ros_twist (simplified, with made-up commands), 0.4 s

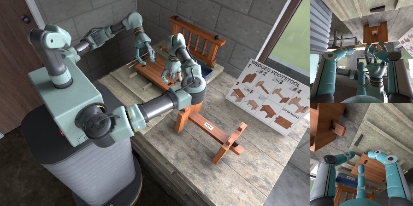R 534 -70 1049, 0 0 -100, -7 100 0, 38, tips 0 -27 147, 23 14 147, -23 13 147. L 491 77 1117, -16 -75 -64, 91 15 -40, 44, tips 0 30 147, 26 -15 147, -26 -15 146. Base. Camera -40 -584 1790, 42 47 -78, 77 -64 2

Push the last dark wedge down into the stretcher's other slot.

right_twist: {linear: {x: 0.000, y: -0.003, z: -0.021}, angular: {x: 0.00, y: 0.00, z: 0.00}}
right_gripper: {position: 0.038}
right_thumb: {thumb_x: 0.000, thumb_y: 0.000, thumb_z: 0.000}
right_index: {index_x: 0.000, index_y: 0.000, index_z: 0.000}
right_middle: {middle_x: 0.000, middle_y: 0.000, middle_z: 0.000}
left_twist: {linear: {x: 0.000, y: -0.003, z: -0.021}, angular: {x: 0.00, y: 0.00, z: 0.00}}
left_gripper: {position: 0.044}
left_thumb: {thumb_x: 0.000, thumb_y: 0.000, thumb_z: 0.000}
left_index: {index_x: 0.000, index_y: 0.000, index_z: 0.000}
left_middle: {middle_x: 0.000, middle_y: 0.000, middle_z: 0.000}
cmd_vel: {linear: {x: 0.000, y: 0.001}, angular: {z: 0.001}}
